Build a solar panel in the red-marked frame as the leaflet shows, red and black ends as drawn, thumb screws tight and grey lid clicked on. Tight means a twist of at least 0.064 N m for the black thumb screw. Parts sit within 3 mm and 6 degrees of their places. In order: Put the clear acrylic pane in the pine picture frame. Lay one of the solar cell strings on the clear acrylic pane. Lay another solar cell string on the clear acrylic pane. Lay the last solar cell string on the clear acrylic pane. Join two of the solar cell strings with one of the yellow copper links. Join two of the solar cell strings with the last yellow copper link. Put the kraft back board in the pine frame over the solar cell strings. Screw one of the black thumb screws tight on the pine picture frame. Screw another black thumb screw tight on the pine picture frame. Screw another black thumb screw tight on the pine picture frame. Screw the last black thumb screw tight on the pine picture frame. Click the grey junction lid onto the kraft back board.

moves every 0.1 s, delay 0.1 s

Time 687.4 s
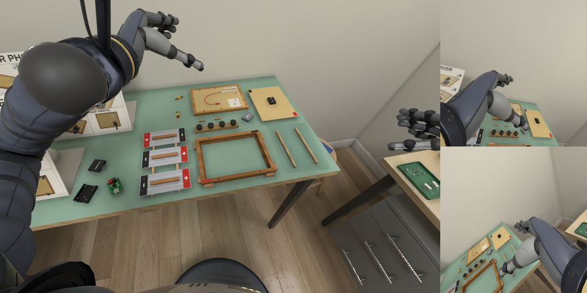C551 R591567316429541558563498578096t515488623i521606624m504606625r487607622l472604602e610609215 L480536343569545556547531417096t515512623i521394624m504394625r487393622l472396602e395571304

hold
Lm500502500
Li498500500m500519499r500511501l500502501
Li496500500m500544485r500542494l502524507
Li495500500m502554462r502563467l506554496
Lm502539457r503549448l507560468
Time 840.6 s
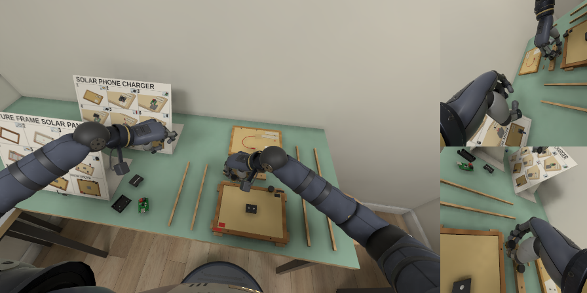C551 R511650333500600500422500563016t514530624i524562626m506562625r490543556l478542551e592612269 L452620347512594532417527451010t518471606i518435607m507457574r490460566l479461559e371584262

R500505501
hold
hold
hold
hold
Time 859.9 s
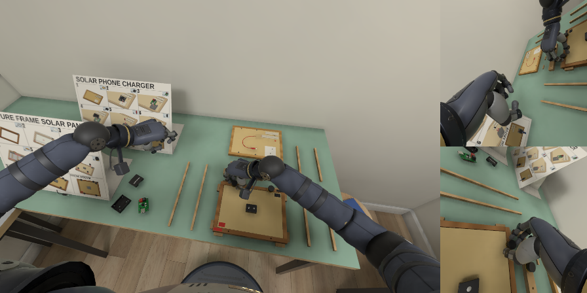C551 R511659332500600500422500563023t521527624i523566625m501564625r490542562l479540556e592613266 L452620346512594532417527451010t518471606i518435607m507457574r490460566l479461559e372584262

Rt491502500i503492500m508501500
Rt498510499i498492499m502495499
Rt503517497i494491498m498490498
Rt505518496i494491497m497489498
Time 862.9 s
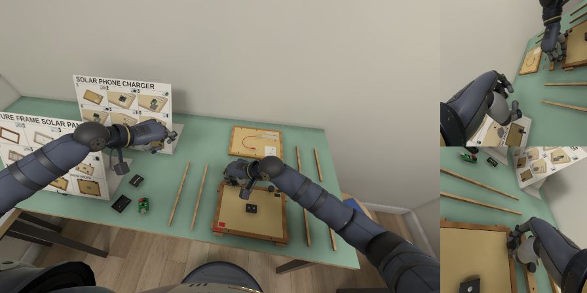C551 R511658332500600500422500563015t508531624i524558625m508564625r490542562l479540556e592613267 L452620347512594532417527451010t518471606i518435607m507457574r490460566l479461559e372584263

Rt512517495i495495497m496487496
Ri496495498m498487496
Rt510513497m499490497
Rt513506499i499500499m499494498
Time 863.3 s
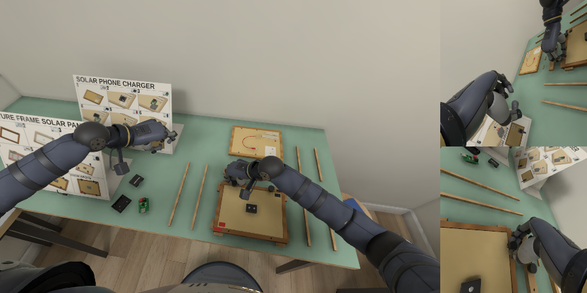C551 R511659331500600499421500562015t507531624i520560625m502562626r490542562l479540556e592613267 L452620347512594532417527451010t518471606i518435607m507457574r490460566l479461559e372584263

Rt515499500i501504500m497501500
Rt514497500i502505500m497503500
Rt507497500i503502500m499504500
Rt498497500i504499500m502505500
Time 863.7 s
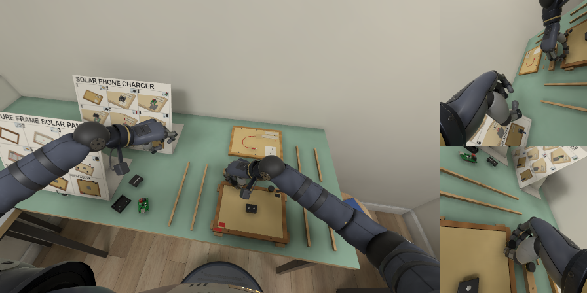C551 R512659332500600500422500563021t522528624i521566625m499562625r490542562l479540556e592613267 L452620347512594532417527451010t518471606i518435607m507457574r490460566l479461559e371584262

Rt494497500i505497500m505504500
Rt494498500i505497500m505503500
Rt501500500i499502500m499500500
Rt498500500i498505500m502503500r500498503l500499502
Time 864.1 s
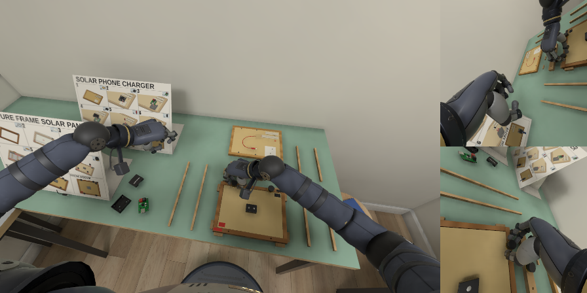C551 R511659332500600500422500563024t517525624i526564625m504566625r490542562l479540556e592613266 L452620346512594532417527451010t518471606i518435607m507457574r490460566l479461559e372584262

Rm503503500r500498504l500498503
R500499500t497497500i499505500m503505500
R500493500i500503500m501503500r500500502l500500502
R501487501
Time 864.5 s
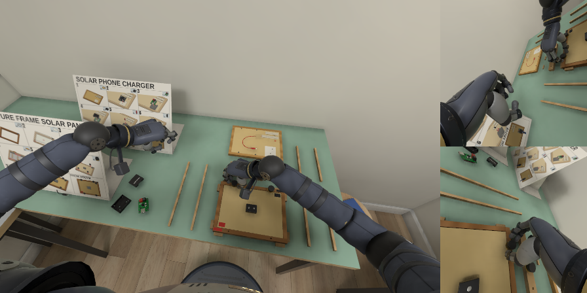C551 R511657332500600500422500563032t515524624i524571625m506570625r490540566l479539559e592613267 L452620346512594532417527451010t518471606i518435607m507457574r490460566l479461559e372584262

R503484507
R505484513
R509487523
R512490530
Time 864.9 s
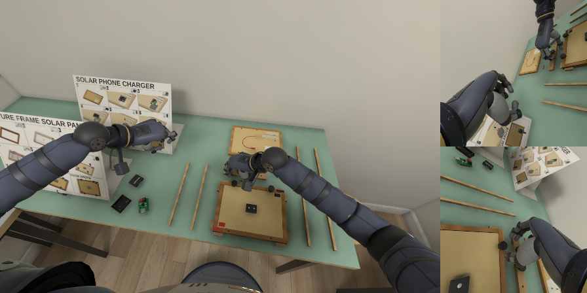C551 R513651336500600500422500563033t515523624i524571625m506571625r490540566l478539559e592611269 L452620347512594532417527451010t518471606i518435607m507457574r490460566l479461559e372584262

R511495526
R507502518
R504506509
R501506502
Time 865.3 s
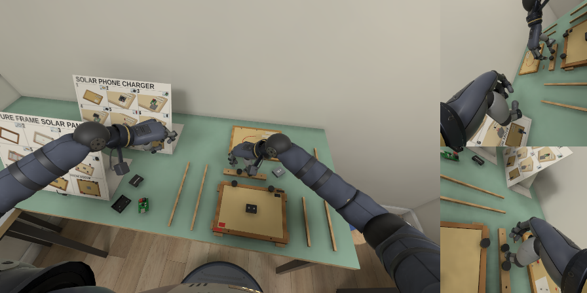C551 R517651346500600499422500563033t515523624i524571625m506571625r490540566l478539559e591608275 L452620346512594532417527451010t518471606i518435607m507457574r490460566l479461559e372584262

R500504499
hold
hold
hold
R500507500
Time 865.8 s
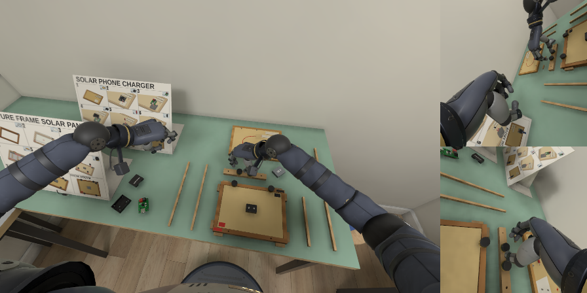C551 R517652346500600500422500563033t515523624i524571625m506571625r490540566l478539559e591608275 L452620346512594532417527451010t518471606i518435607m507457574r490460566l479461559e372584262

R500513500
R500515499501500500500
R500513499
R500510500
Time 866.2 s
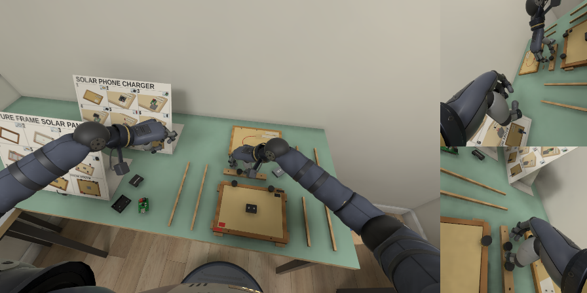C551 R517656346500600500422500563033t515523624i524571625m506571625r490540566l478539559e591609274 L452620346512594532417527451010t518471606i518435607m507457574r490460566l479461559e372584262

R500506500
R500503500
hold
hold
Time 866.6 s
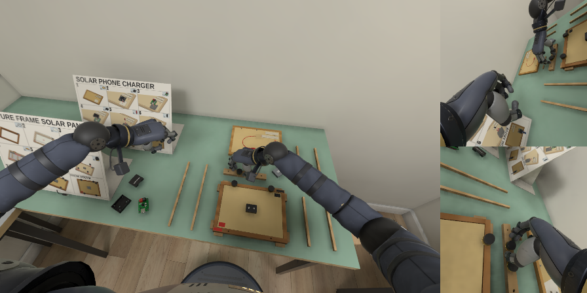C551 R517660346500600500422500563033t515523624i524571625m506571625r490540566l478539559e590610273 L452620347512594532417527451010t518471606i518435607m507457574r490460566l479461559e372584262

hold
Rt500505500i500495500m500495500
hold
Rt500505500i500495500m500495500
Rt500504500i500495500m500495500
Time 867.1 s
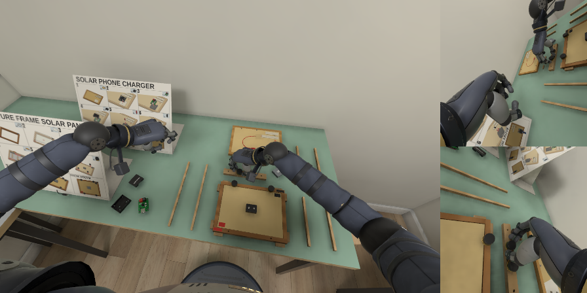C551 R517660346500600501422500563025t515527624i524567625m506566625r490540566l478539559e590610273 L452620347512594532417527451010t518471606i518435607m507457574r490460566l479461559e372584262

Rt500504500i500495500m500495500
Rt500501500i500495500m500495500
Ri500499500m500499500
Rt500507498i499498499m500497498r500500499
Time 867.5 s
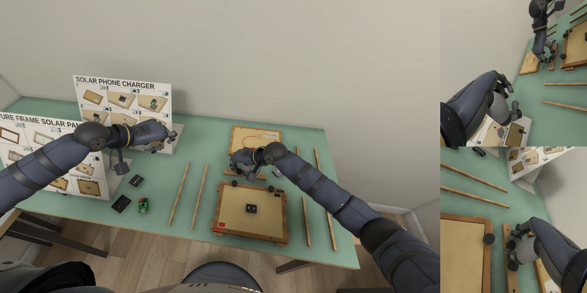C551 R517660346500600501422500563019t515528625i524562626m506562626r490540566l478539559e590610273 L452620347512594532417527451010t518471606i518435607m507457574r490460566l479461559e372584262

Rt501514496i499496498m500495497r500500497l501500497
Rt501517495i499493498m500493497
Ri499493498r500500497
Rm500492497r500500497l501500498
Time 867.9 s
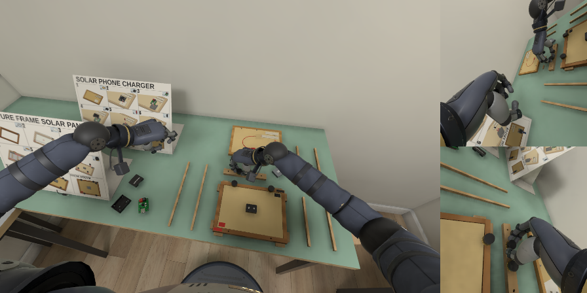C551 R517660346500600500422500563016t515531624i524562625m506563625r490540563l479539557e590610273 L452620347512594532417527451010t518471606i518435607m507457574r490460566l479461559e372584262

Rt501512497i499494498m500493497r500500497l501501498
Rt501510498i499495499m500494498r500500497l500500498
Rr500500497l500500498
Rl500500498
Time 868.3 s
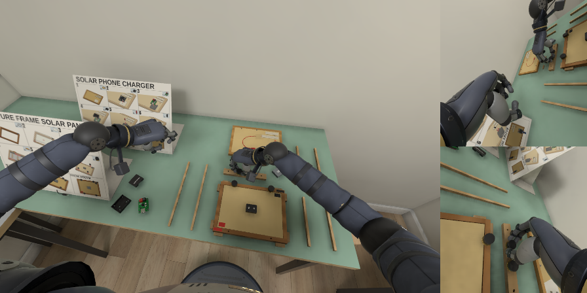C551 R517660346500600501422500563017t515530624i524561625m506562625r490540560l479540554e590610273 L452620346512594532417527451010t518471606i518435607m507457574r490460566l479461559e372584262

Rr500501498l500501498
hold
hold
R500493500r499501499l500501499
R500486499
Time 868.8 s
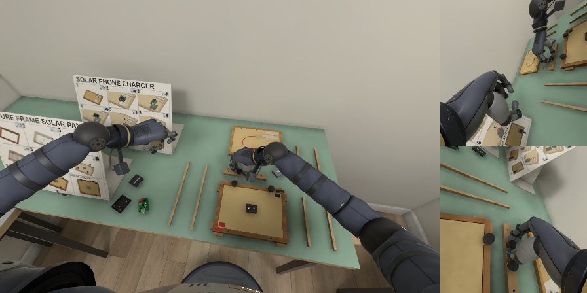C551 R517659346500600500422500563017t516530624i524561626m506562625r490541558l479540552e590610273 L452620346512594532417527451010t518471606i518435607m507457574r490460566l479461559e372584262

R499481495
R497480487500499500500r500501499l500501499
R494484474500497500500
R491491461499496500500
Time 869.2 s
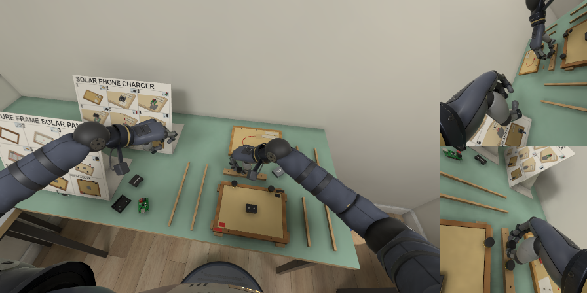C551 R516651342500600501421499562017t516530624i524561626m506562625r490542556l478542551e592609273 L452620346512594532417527451010t518471606i518435607m507457574r490460566l479461559e372584262

R489496455499496500500i499495498r500501499
R490497455500496500500t501513496i499494498m500493497
R490497455500496500500t501515496
R490497455499496500500t501515495i498493498m500492497
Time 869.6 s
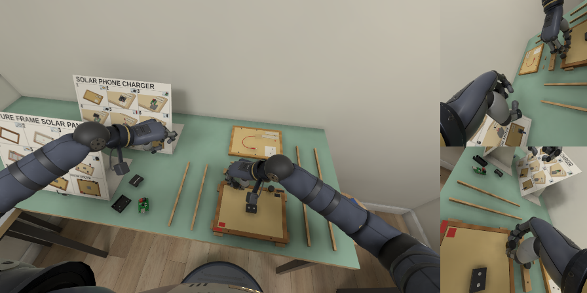C551 R512649323500600501418500557017t516530624i524561625m506562625r490543556l478542551e596611265 L452620347512594532417527451010t518471606i518435607m507457574r490460566l479461559e372584262

R489497455499496500500
R489498455500496500500
R489498454500496500500
R490498456499496500500
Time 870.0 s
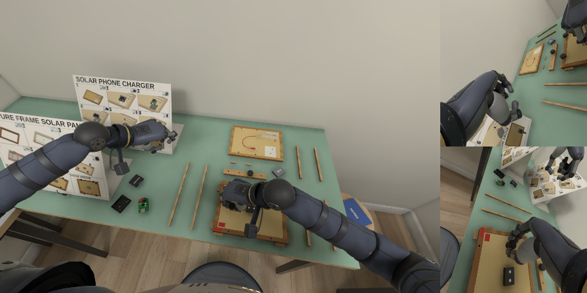C551 R507648303500600501415499552016t516531624i524562625m506562626r490543556l478542550e598614257 L452620346512594532417527451010t518471606i518435607m507457574r490460566l479461559e372584262

R492501466499496500500
R495506478
R498508489500499500500t500512497i499494498m499493497
R499508496t500510497i500495498m499494497
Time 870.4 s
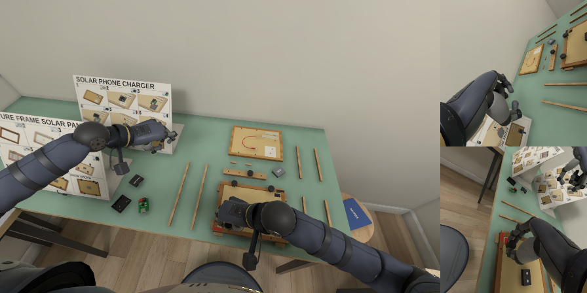C551 R504649290500600500413500549016t516531624i524562625m506562626r490543556l478542550e599616250 L452620347512594532417527451010t518471606i518435607m507457574r490460566l479461559e372584262

R500506500
Ri499496499m500495498
hold
hold
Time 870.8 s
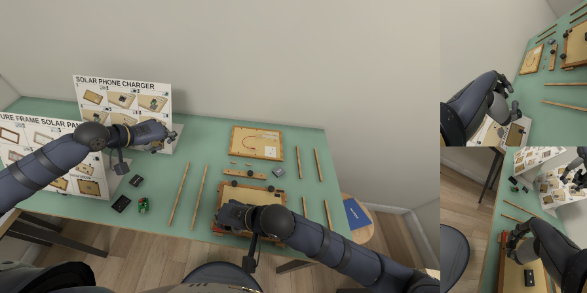C551 R504651290500600500412500548017t515530624i524562625m506562625r490543556l478542550e599617248 L452620347512594532417527451010t518471606i518435607m507457574r490460566l479461559e372584262

hold
R502504499
R503508498
R502509498
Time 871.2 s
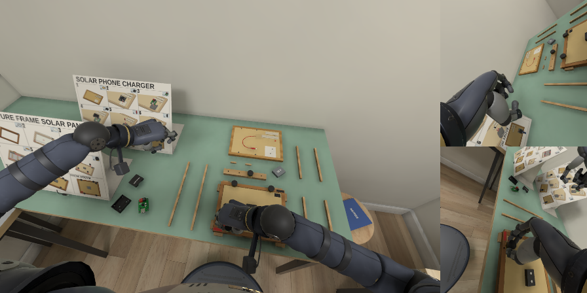C551 R505653289500600500412500548017t515530624i524562625m506563625r490543556l478542550e599616247 L452620346512594532417527451010t518471606i518435607m507457574r490460566l479461559e372584262

R500507500
R500505500
R500504500
R500504500
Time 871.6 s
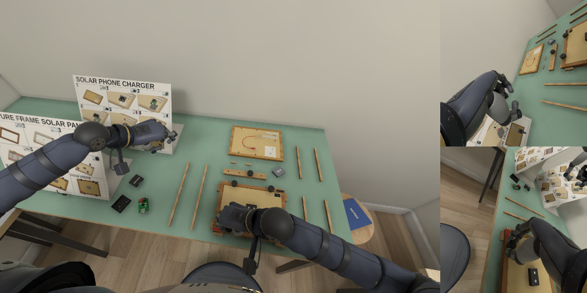C551 R505655289500600500412500548017t515530624i524562625m506563625r490543556l478542550e600616247 L452620346512594532417527451010t518471606i518435607m507457574r490460566l479461559e372584262

R500503500
R500503500
R500503500
R500502500
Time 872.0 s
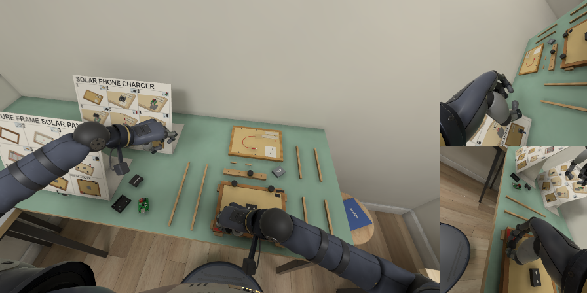C551 R505657289500600500412500548017t515530624i524562625m506563625r490543556l478542550e599617246 L452620347512594532417527451010t518471606i518435607m507457574r490460566l479461559e372584262

R500502500
hold
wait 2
R500501500
R500502500
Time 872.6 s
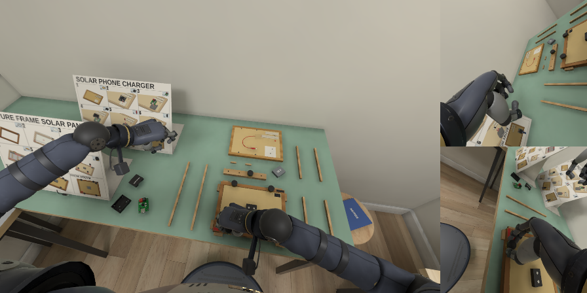C551 R505658289500600500412500548017t515530624i524562625m506563625r490543556l478542550e599617246 L452620347512594532417527451010t518471606i518435607m507457574r490460566l479461559e372584262

R500502500
hold
Ri499495498
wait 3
R499500502t500505499i500498499m500497499
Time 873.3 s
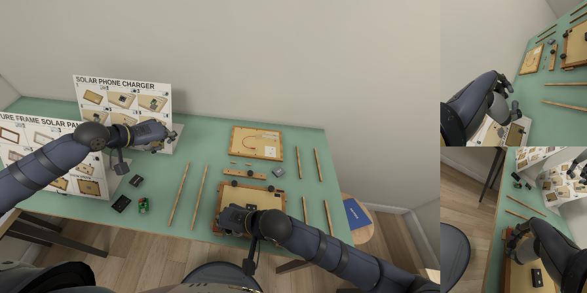C551 R505658289500600500412500548017t515530624i524562625m506563625r490543556l478542550e599617246 L452620347512594532417527451010t518471606i518435607m507457574r490460566l479461559e372584262

R497501503t500499500i500500501m500499500
R496501503t500499500i500502500m500502500
R495500503t500499499i500504500m500504500
R493500500
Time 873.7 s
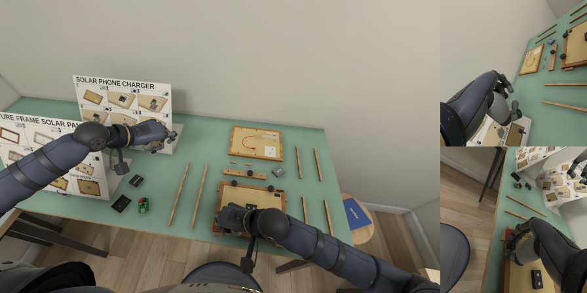C551 R504658290500600500412500548023t516525625i524563625m506563625r490543556l478542550e598617247 L451620347512594532417527451010t518471606i518435607m507457574r490460566l479461559e371584263

R492500497
R491500497t500505499
R490500498t501507499
R489500502t501509499
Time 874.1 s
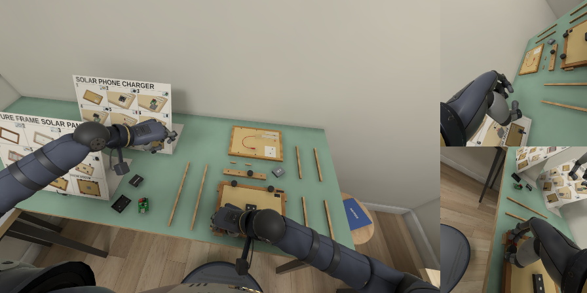C551 R501658289500600500412500548030t515520624i524565625m506566625r490543556l478542550e596619247 L451620347512594532417527451010t518471606i518435607m507457574r490460566l479461559e371584263

R490500506t500511499
R494500510t498512499
R498500512t495511498
R502499513t493507498
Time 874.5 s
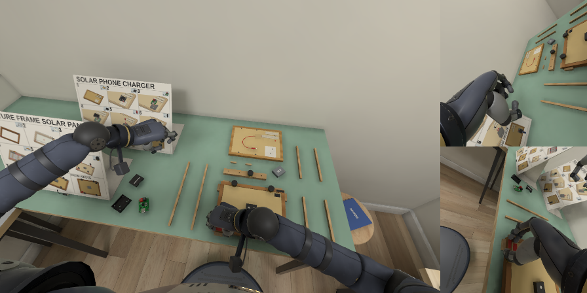C551 R498658291500600500413500548022t521529624i524565625m506566625r490543556l478542550e593620249 L452620347512594532417527451010t518471606i518435607m507457574r490460566l479461559e372584263

R505499511t491502499
R509501507t493497501
R510501504t495494502
R510501500t497491502
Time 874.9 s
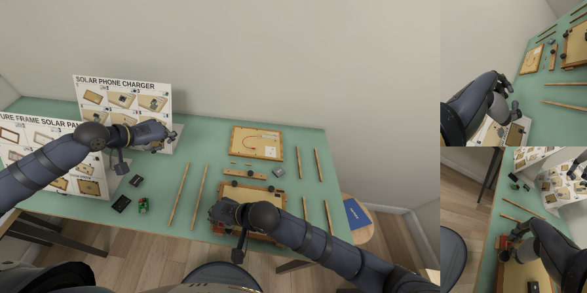C551 R500658294500600500413500548013t513537622i524565625m506566625r490543556l478542550e593619250 L452620346512594532417527451010t518471606i518435607m507457574r490460566l479461559e372584262

R510501497t499490502
R509501494t501489502
R506501491t503490502
R502501490t504493501
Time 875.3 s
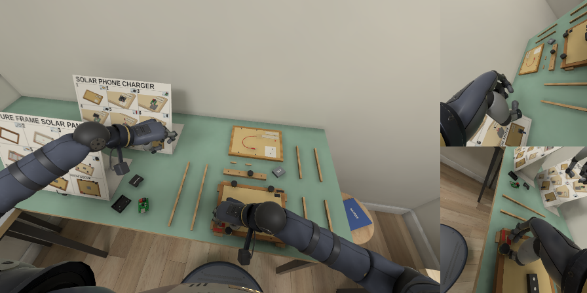C551 R503658293500600500412500548023t510528624i524565625m506566625r490543556l478542550e597618249 L452620346512594532417527451010t518471606i518435607m507457574r490460566l479461559e372584262

R498500490t505496501
R496499492t505499500
R493499493t505502500
R491500496t505504499
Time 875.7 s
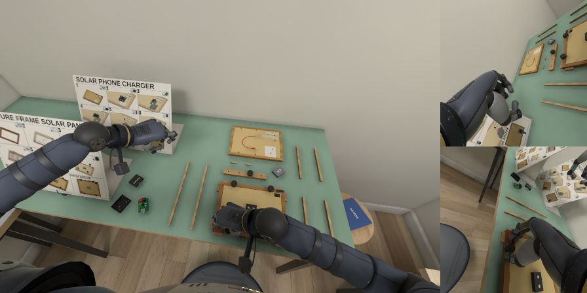C551 R503658290500600500412500548030t514520625i524565625m506566625r490543556l478542550e597618247 L452620347512594532417527451010t518471606i518435607m507457574r490460566l479461559e371584262

R491500499t503506499
R491500503t502507499
R492500506t500508499
R495500509t498510499
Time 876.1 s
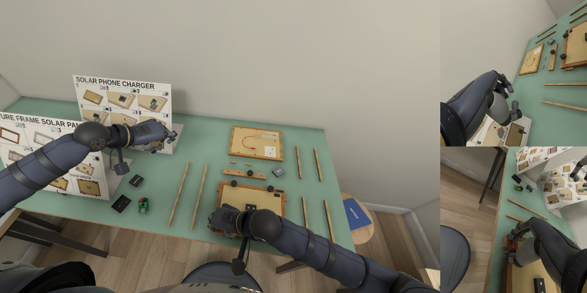C551 R499658289500600500412500548029t519521625i524565625m506566625r490543556l478542550e594620247 L452620347512594532417527451010t518471606i518435607m507457574r490460566l479461559e371584263

R498500511t496509499
R502499513t494508499
R506499513t492504499
R510501510t491499499
